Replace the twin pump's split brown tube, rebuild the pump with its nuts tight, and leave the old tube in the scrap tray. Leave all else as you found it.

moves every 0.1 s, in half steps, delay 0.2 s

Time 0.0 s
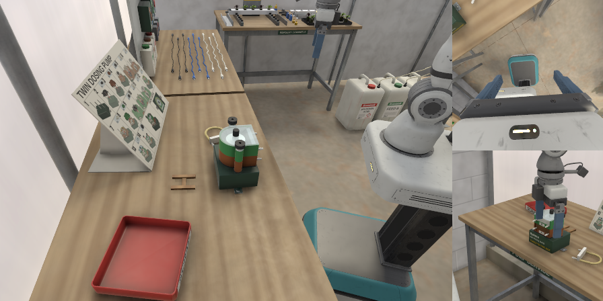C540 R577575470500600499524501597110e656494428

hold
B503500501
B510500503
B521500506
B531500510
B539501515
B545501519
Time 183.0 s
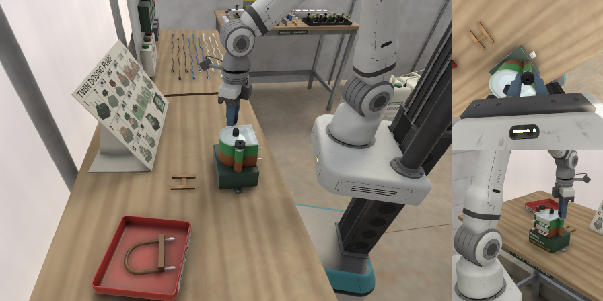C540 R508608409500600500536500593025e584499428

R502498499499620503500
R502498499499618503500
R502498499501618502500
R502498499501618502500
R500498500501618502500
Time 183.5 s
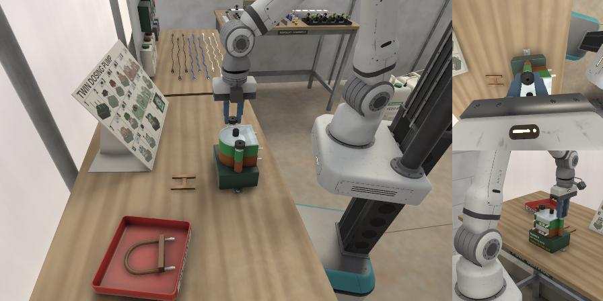C540 R508608409501600500600499505025e584499428

R500498500501618502500
R500498500502620504500
R500498500502594504500
R500498500501550502500
hold
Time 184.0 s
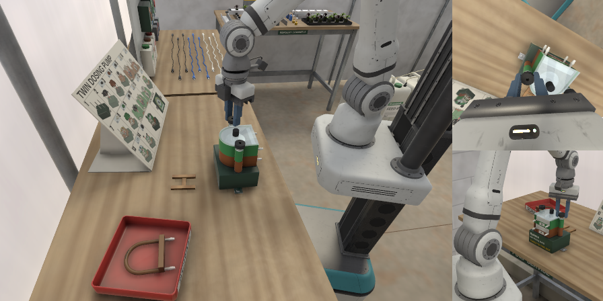C540 R508608409501600499555499416025e583499428

hold
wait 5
R500498500501500502510
hold
hold
R502498499502500499500
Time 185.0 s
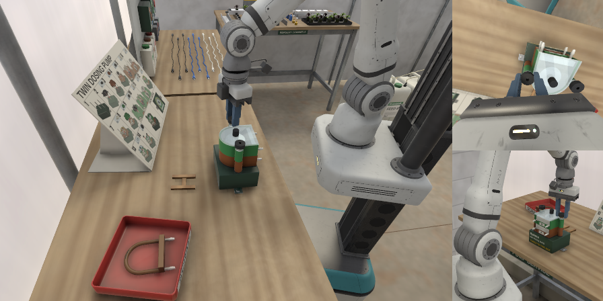C540 R508608409500600499544499410025e584499428

R502500499502474499500
R500500500500430500500
R500500500500396500500
R500500500501384497500
R500500500501382497500
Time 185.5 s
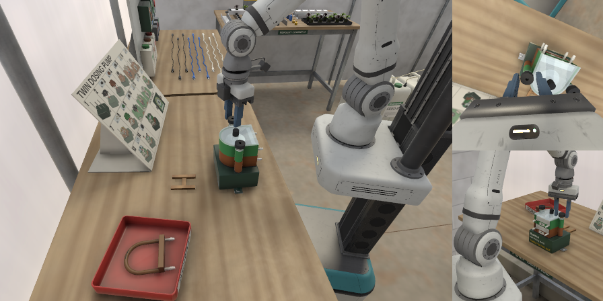C540 R508607409500600500562500422035e584499428

R500500500500382500500
R501498502500382500500
R501498502500380500500
R500500500501380497500
R500500500501382497500
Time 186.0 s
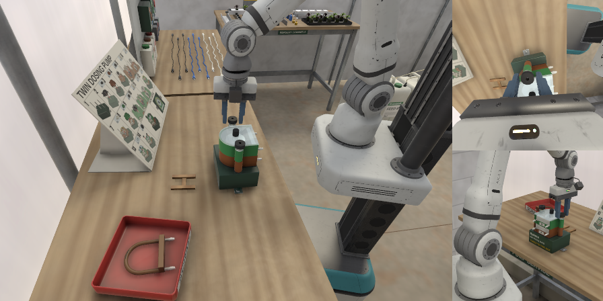C540 R509607409500600500599500513035e584499428

R500500500500382500500
R500500500500382500500
R500500500500382500500
R500500500502382499500
R500500500502382499500
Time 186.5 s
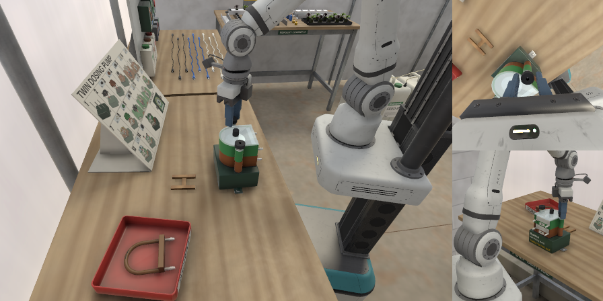C540 R508607409500600500538500593035e584499428

R500498500501380497500
R500500500499380498500
R500500500500382500500
R500500500500382500500
R502498499502382499500
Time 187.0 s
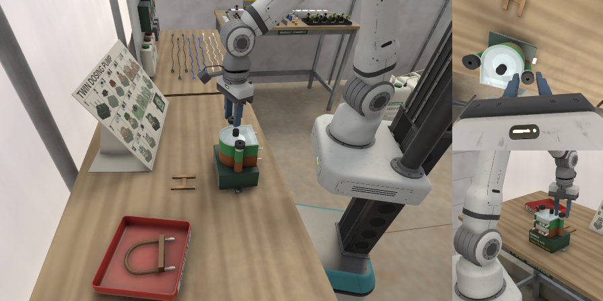C540 R508607409500600500438500579035e584499428

R500500500502382499500
R500500500500382500500
R500500500500380500500
R500500500500380500500
R500498500502382499500
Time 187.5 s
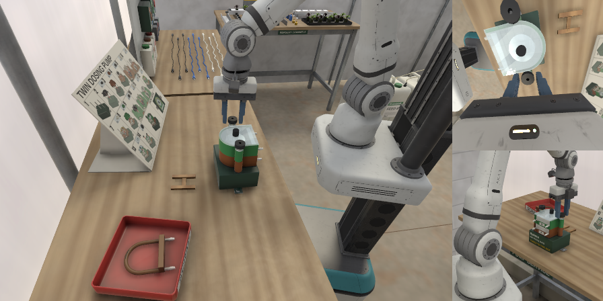C540 R508607409500600500401500487035e584499428

R500498500502382499500
R500500500499406498500
R500500500499450498500
R500500500500486500500
hold
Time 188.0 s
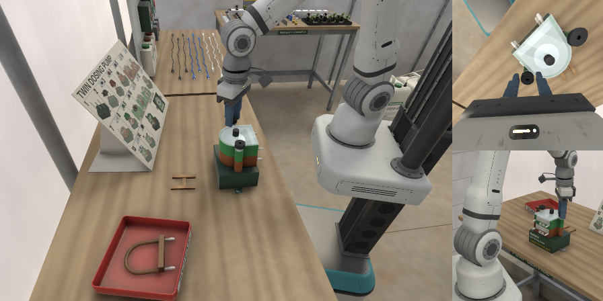C540 R508607409500600500452500412035e584499428

hold
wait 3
R501500502
hold
hold
R500500500
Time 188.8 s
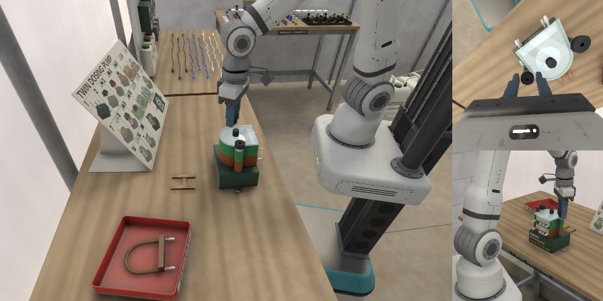C540 R508607409500600500463500407035e584499428

R500500500500500500482
hold
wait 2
R500500500
hold
R500500500500508500500
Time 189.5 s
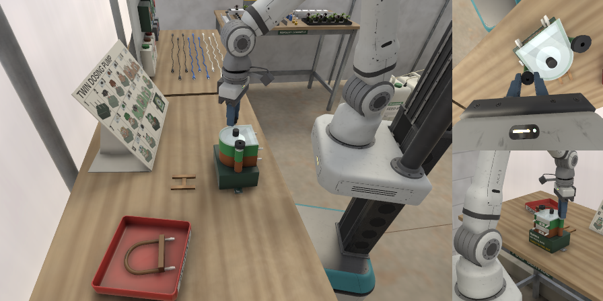C540 R508607409500600500463500407026e584499428

R500500500500546500500
R500500500500590500500
R500500500500614500500
R500500500501618502500
R500500500499618503500
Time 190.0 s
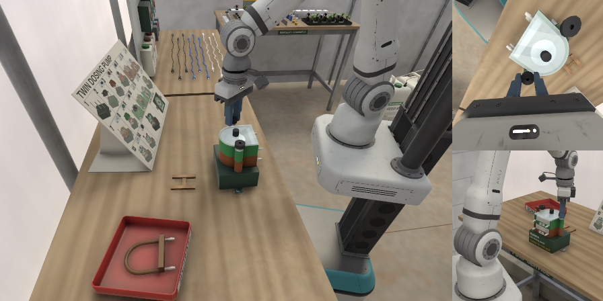C540 R508607409500600500429500430026e584499428

R500500500499618503500
R500500500498618501500
R500500500500618500500
R500500500500620500500
R500500500501620502500
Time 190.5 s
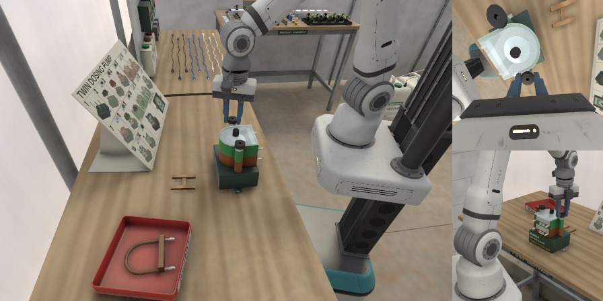C540 R508608409500600500403500526026e584499428

R500500500501618502500
R500500500501618502500
R502500499500618500500
R502500499500620500500
R502500499501620502500
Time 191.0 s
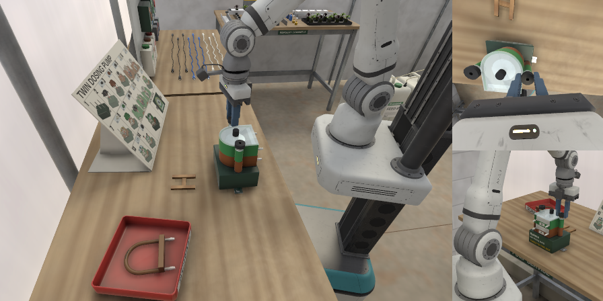C540 R508608409500600500475500597026e584499428

R502500499499618503500
R502500499499618503500
R502500499498618501500
R502500499498618501500
R502500499499620503500
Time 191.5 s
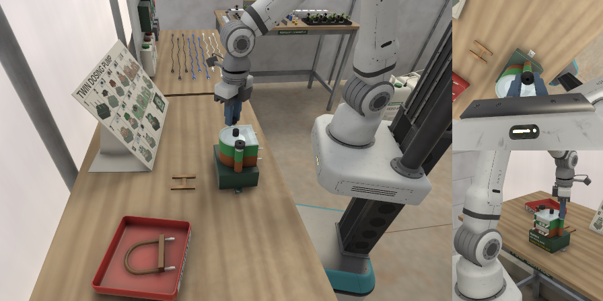C540 R508608409500600500571499570025e584499428

R502500499499620503500
R502500499499618503500
R502500499499618503500
R500500500499620503500
R500500500501620502500
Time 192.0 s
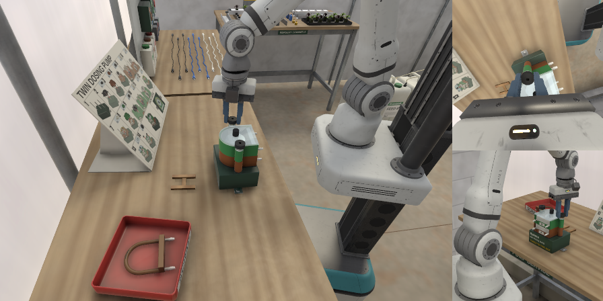C540 R508608409501600500597499474025e583499428

R500500500501610502500
R500500500501572502500
R500500500501530502500
hold
hold
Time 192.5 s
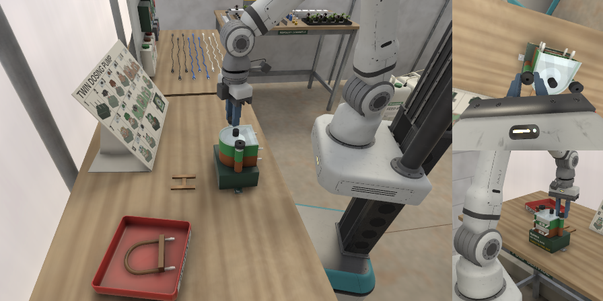C540 R508608409501600499545499411025e583499428

R500500500501500502510
hold
hold
hold
R500500500500492500500
R500500500502452499500
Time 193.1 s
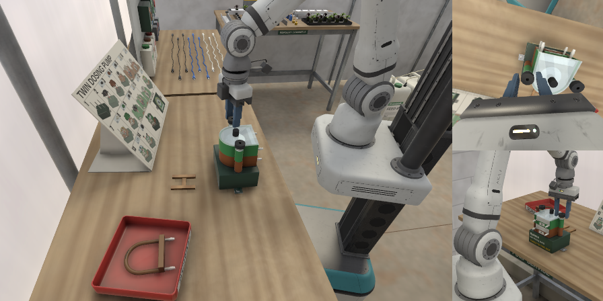C540 R508608409500600500544500410035e584499428

R500500500502410499500
R500500500500388500500
R500500500500382500500
R500498500500382500500
R500500500501382497500
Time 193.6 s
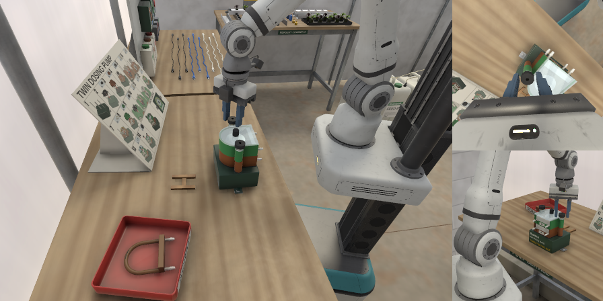C540 R508608409500600500583500444035e584499428

R500500500501382497500
R500500500502380499500
R500498500500380500500
R502498499500382500500
R500500500499382498500
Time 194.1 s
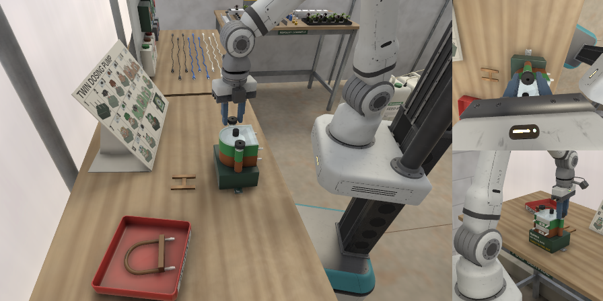C540 R508608409500600500590500543035e584499427

R500500500501382497500
R500500500502382499500
R500500500500382500500
R500500500500380500500
R500500500500382500500
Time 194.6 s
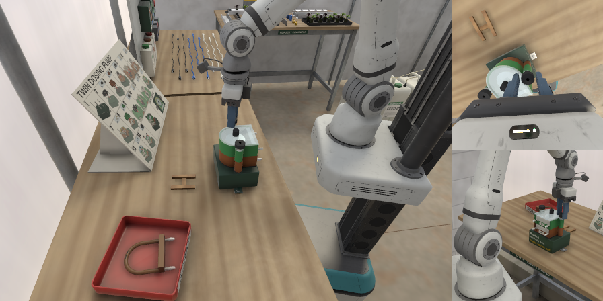C540 R508608409500600500518500598035e584499427

R500500500502382499500
R501500502502382499500
R500500500501380497500
R500500500499382498500
R500498500500382500500
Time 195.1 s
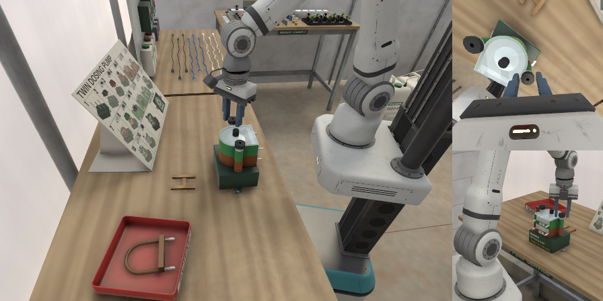C540 R508608409500600500417500556035e584499428

R500498500500382500500
R502500499500380500500
R500502500500382500500
R500500500500382500500
R500498500502390499500
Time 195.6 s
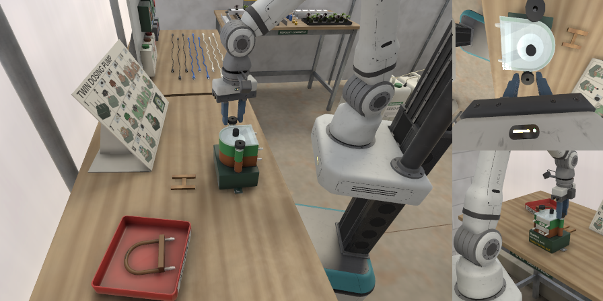C540 R508608409500600500406500466035e584499428

R500500500502428499500
R500500500500470500500
hold
hold
R500500500500500500482
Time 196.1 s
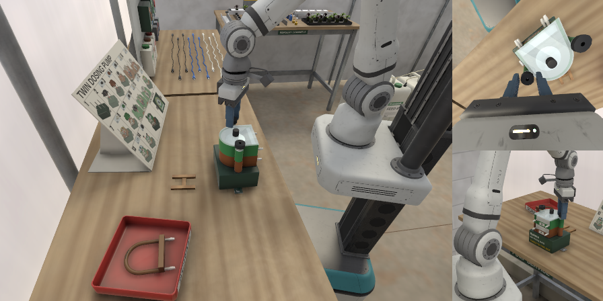C540 R508608409500600500463500407035e584499427

hold
hold
hold
R500500500500508500500
R500500500500548500500
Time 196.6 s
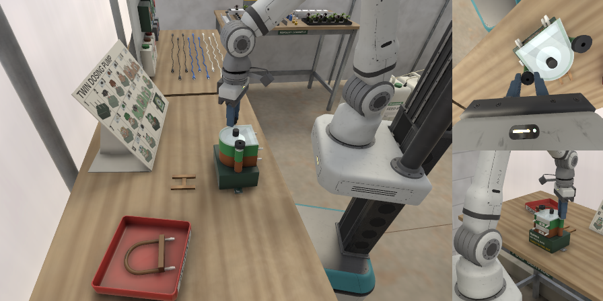C540 R508608409500600500463500407026e584499428

R500500500500590500500
R500500500498614501500
R500500500499618503500
R500500500501618502500
R500500500501618502500
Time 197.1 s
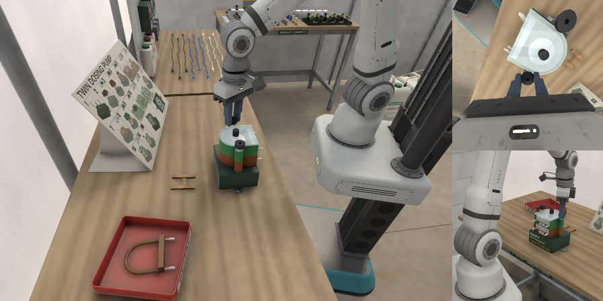C540 R508608409500600500422500438026e583499428

R500500500498618501500
R500500500498618501500
R500500500501620502500
R500498500500620500500
R500498500500618500500
